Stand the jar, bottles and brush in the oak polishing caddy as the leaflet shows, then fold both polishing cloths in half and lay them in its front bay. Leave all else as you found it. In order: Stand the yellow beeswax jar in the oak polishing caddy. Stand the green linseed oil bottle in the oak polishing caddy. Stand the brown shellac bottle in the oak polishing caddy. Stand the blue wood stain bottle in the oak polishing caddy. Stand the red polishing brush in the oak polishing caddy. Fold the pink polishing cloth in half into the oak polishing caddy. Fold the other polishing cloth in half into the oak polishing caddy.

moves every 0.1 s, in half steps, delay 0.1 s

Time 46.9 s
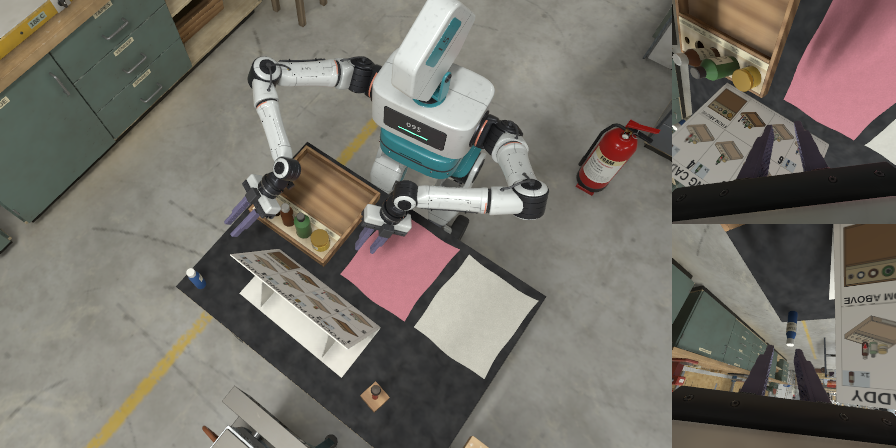C566 R400874415432560459551499414035e431822516 L501876399460590483592538489035e602811404

R423550455495466507500
R429550454495466507500
R434542451495470507500
R448532454495476505500
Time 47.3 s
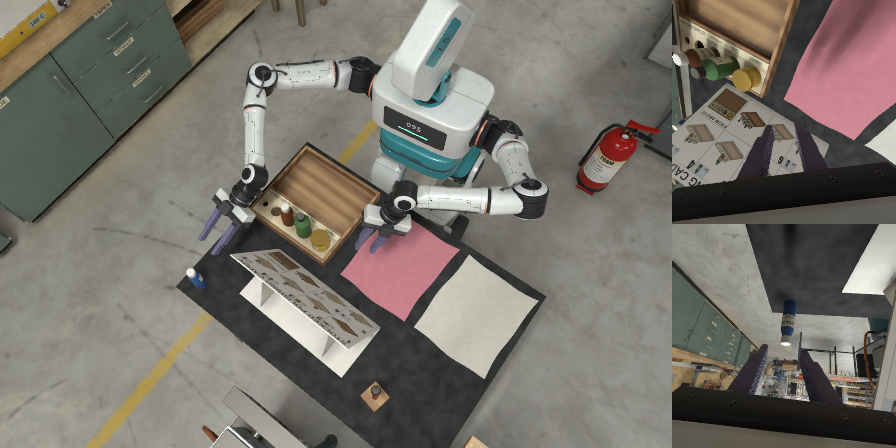C566 R382883405441556442570499428054e428831518 L501876399460590483592538489035e602811404

R468522466497484504500 L500500500
R483512481498492502500
hold
R500502498
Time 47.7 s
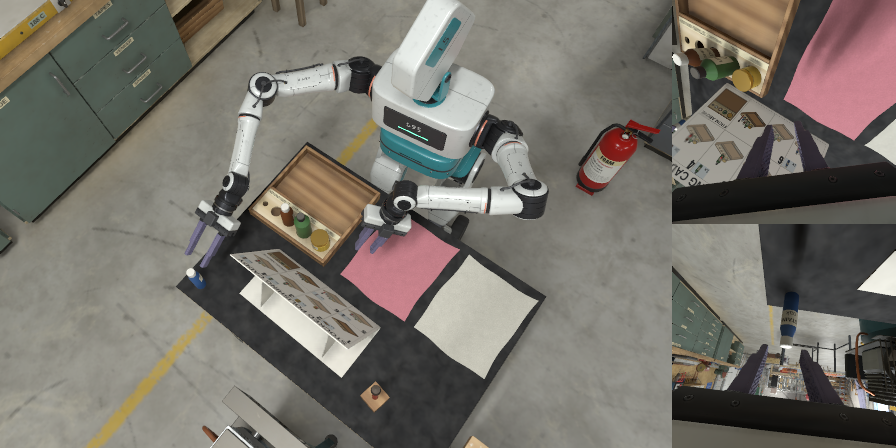C566 R373888398447553434578500438054e428836513 L501876399460590483592538489035e602811404

hold
hold
R494508489
R486518477
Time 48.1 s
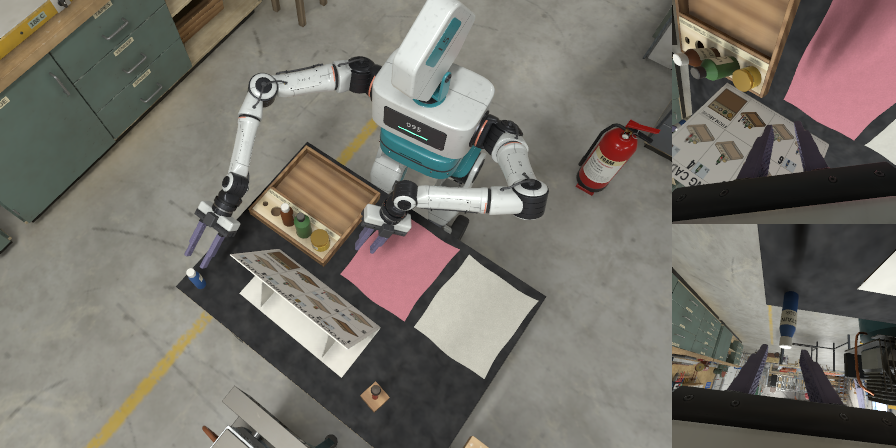C566 R373889397448553433578500438054e428836513 L501876400460590483592538489035e602811404

R480526466500498500500
R474528463
R479524470
R486516479500500500460
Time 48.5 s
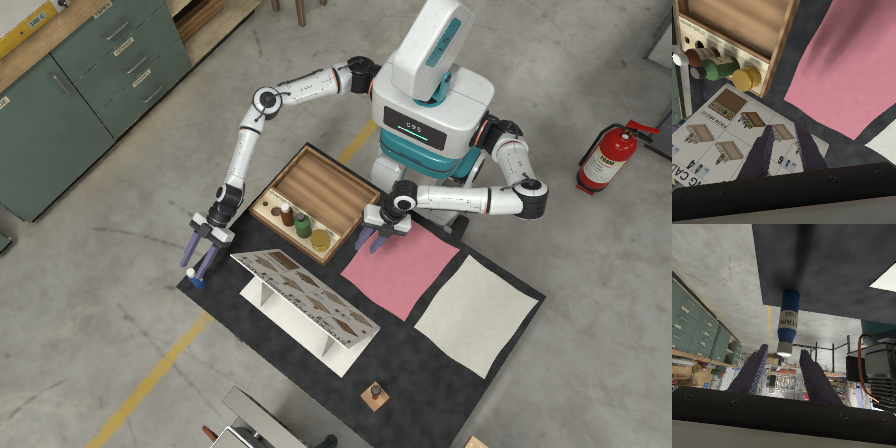C566 R368895390448553433579500439054e431841504 L501876399460590483592538489035e602811404

R492506488500500500460
R495502493500500500460
hold
R500502500500500500465
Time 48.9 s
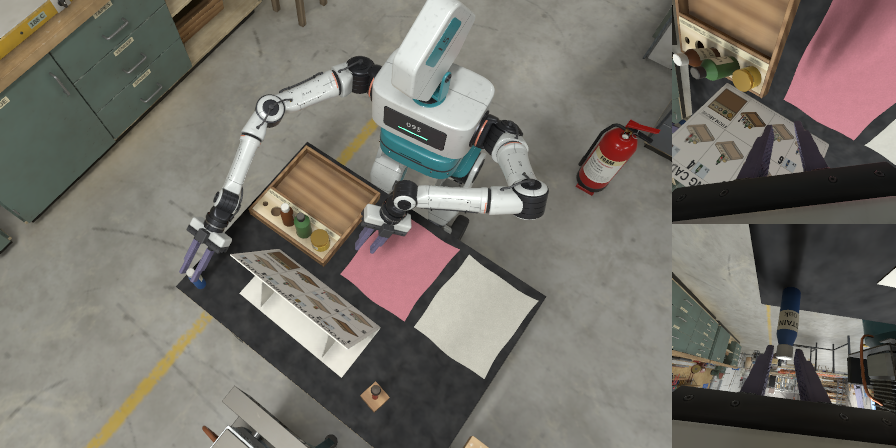C566 R367896388448553433579500439026e433844499 L501876400460590483592538489035e602811404

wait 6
R500502500
hold
hold
R500490502
R503478505500502500500
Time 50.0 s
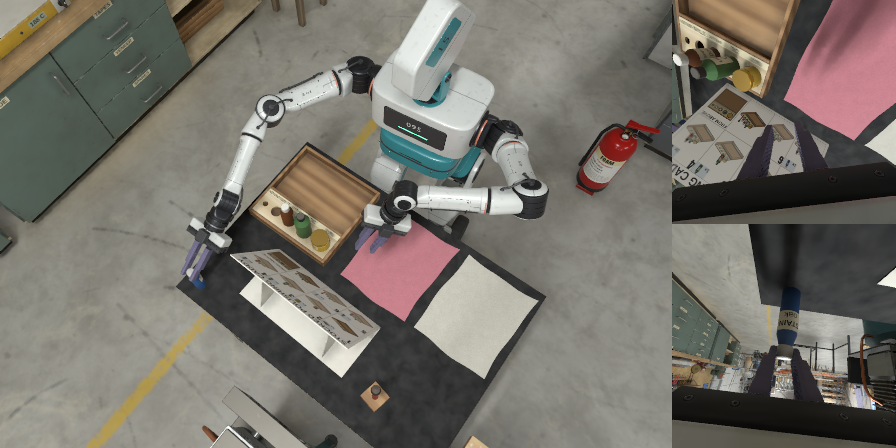C566 R367896388448553433579499439024e433844499 L501876400460590483592538489035e602811404

R517466517500506500500
R533464532500510500500
R549468552500514500500
R561474566500518500500
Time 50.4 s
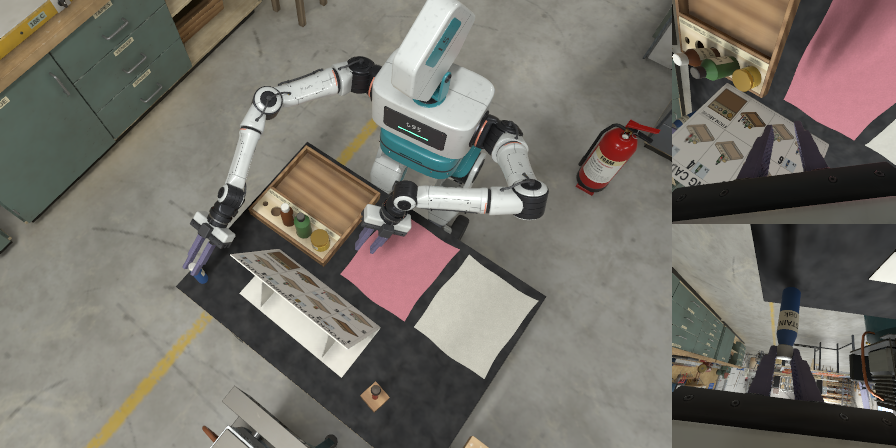C566 R370890392445553435576500435024e431838505 L501876399460590483592538489035e602811404

R566474571500522500500e490466555
R568476572500524500500e496468542
R568480572500526500500
R568482572500528498500
